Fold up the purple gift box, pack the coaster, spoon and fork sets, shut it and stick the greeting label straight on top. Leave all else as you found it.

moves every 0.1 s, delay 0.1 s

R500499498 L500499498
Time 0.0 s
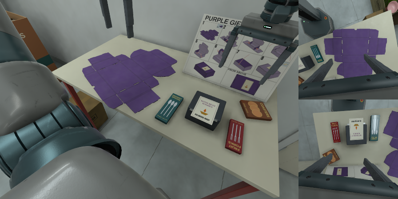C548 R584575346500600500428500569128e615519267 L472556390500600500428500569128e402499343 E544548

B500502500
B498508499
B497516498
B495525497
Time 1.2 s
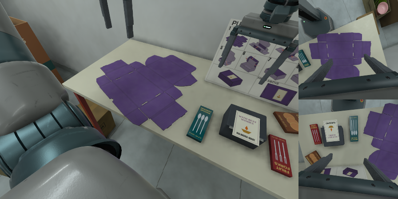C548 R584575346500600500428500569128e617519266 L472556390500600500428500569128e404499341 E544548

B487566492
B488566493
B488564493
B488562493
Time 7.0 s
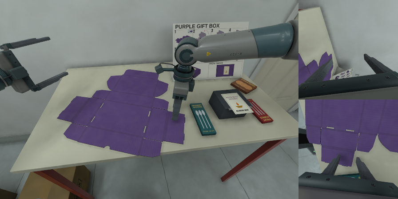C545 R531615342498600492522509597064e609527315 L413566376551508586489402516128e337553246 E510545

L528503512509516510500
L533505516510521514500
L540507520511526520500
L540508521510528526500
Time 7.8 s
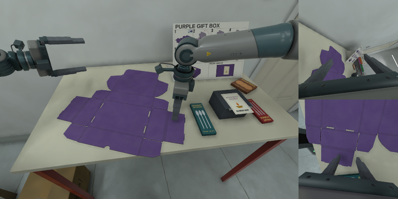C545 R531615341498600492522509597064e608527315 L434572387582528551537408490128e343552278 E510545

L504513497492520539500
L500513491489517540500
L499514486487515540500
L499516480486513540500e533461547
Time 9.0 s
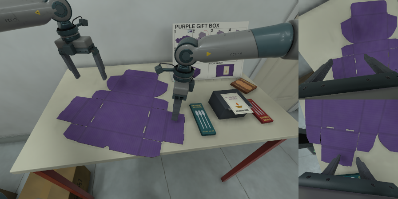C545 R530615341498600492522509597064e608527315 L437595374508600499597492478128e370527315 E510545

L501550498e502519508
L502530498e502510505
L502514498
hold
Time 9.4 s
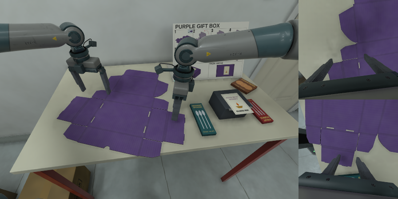C545 R531615341498600492522509597064e608527315 L437614374505600498597495478128e371533318 E510545

hold
L500499499
hold
hold
hold
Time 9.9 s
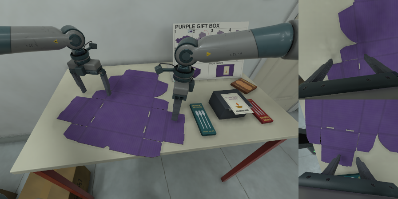C545 R531615341498600492522509597064e608527315 L437615373506600499597494478128e371533318 E510545

R501498498 L501497498
hold
hold
hold
hold
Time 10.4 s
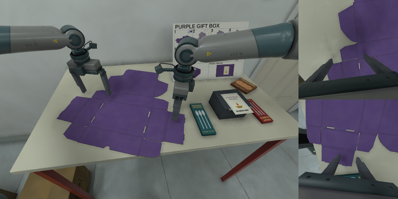C545 R531614341498600492522509597064e608527315 L437614373506600499597494478128e371533318 E510545

R500506499 L500506499
R499513500 L499513499
R499516499500499500500 L498516498
R499513498 L498513496500499500500
R500507495500498500500 L498507488500497500500
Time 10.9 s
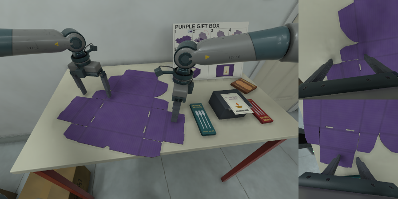C545 R530618341498600491522509597064e608530316 L436618373505600499597494478128e370535318 E510545

R501503494501496500500 L497502479500495500500
R502502494500492500500 L495500469500492500500
R503501496499489500500 L493500462500490500500
R503501497499487500500 L494500458500488500500
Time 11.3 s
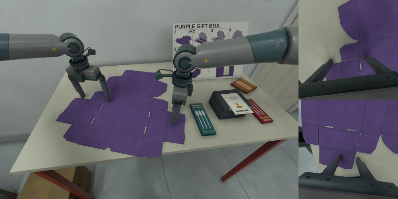C545 R530620341499600493518507598065e608530316 L435620368505600499598495482128e367536315 E510545

R503501498499487500500 L495500458499487500500e483502480
R502501498499490501500 L497500466499490499500
R500499497499493501500 L501498476499493499500
R491489489502496500500 L512488481499496500500
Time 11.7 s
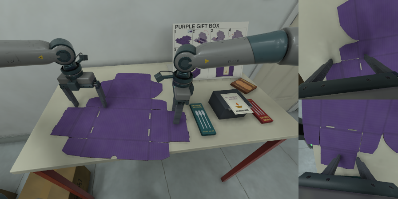C545 R532619341500600493504507600064e608531316 L433619355505600500600495496128e360537307 E510545

R481479479506498500500 L527479480499498501500
R468478464512499500500 L545479473500499502500
R460484452515500500500 L558487465500500503500e537477535
R454492444517500500500 L565495460500500503500e548476542
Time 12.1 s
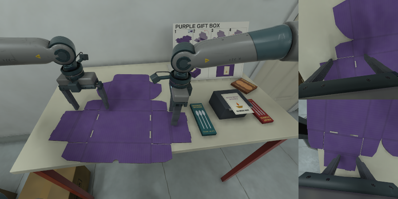C545 R525614333500600501501499600064e603523316 L443614347504600500600496499128e366532313 E510545

R451494442517500500500 L564500460500500503500e555478544
R450495441518499500500 L551509467e548489537
R450495441518499501500 L535517476e535498527
R451496441517500501500 L518522487499500500500e520508518
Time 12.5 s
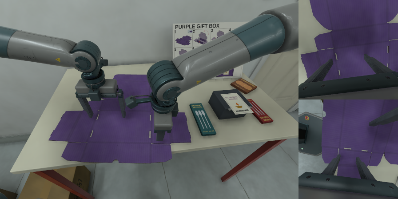C545 R508612315501598522501478598064e578513320 L462615335500600500600500499128e382526325 E510545

R453498444516500501500 L508521494
R465508458512500500500 L503514497
R477519474508500500500
R490524491504500501500e465516501
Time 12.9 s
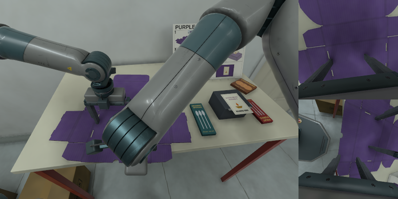C545 R495613299501593538500462593064e553509319 L465620334500600500600500499128e385528328 E510545

R497522500
R500513509
R500504515
R501492515 L502509499
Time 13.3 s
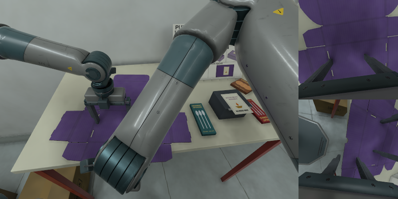C545 R492620298500591541501459591064e544514320 L465620334500600500600500499128e385528328 E510545

R501483511500500500500
R501473512
R500468517
R499465523e526476491 L501509498
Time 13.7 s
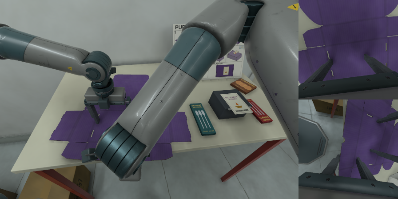C545 R492616302501592540500460592066e549512320 L465620334500600500600500500128e384528328 E510545

R499466528e527478491
R499472534e527484493
R500479538
R500487540
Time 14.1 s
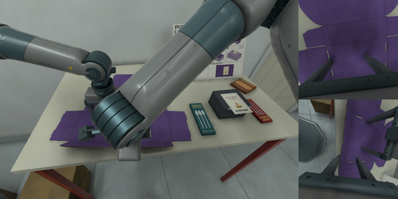C545 R492604311501592540500460592065e560504317 L465620334500600500600500500128e384528328 E510545

R501494541
R501503539
R501509536
R501513529
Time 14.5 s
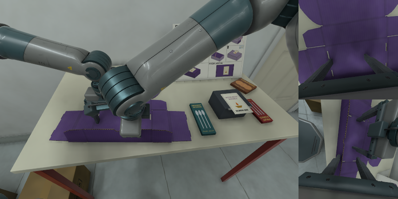C545 R492603322501592540501460592065e565505318 L465620334500600500600500500128e384528328 E510545

R501513522
R501507512
R501501501
R501497483e492491496
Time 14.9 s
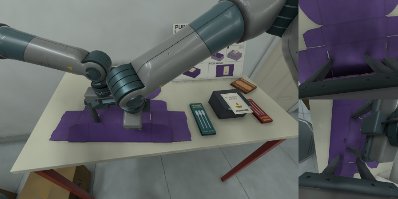C545 R492606329500592540501460592065e567510320 L465620334500600500600500500128e384528328 E510545

R500498465
R500505451
R500513449 L501508498
R501517457 L501503498
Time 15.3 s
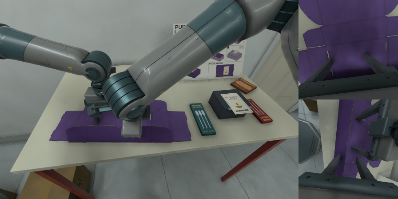C545 R492606320500591541501459591064e563507319 L465620334500600500600500500128e384528328 E510545

R501515468 L501498498
R501510480 L501492498
L501488498
L500488498
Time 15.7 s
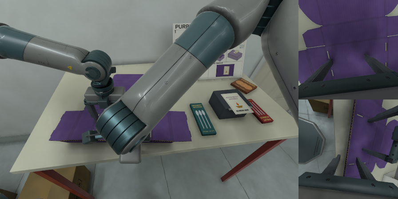C545 R492611308500591541501459591064e555509319 L465619333500600500600500500128e385528327 E510545

hold
hold
hold
hold
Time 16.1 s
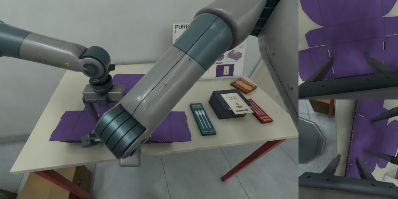C545 R492612307500591541501459591064e554509319 L465617333500600500600500499128e384527327 E510545

hold
hold
L501500499
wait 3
R500500499500500500460 L501499499500500500460
R500499499500500500460 L501499499500500500460
R500499499500500500460 L501499499500500500460
